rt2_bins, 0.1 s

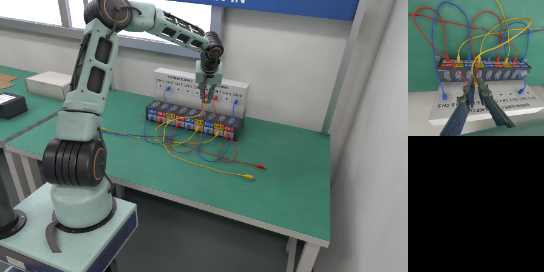R 671 -89 191, 47 17 -87, -33 94 0, 11. Base. Camera -407 -434 674, 82 26 -50, 34 -94 6

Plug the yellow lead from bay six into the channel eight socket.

0 136 118 127 128 128 117 255 128 128 128
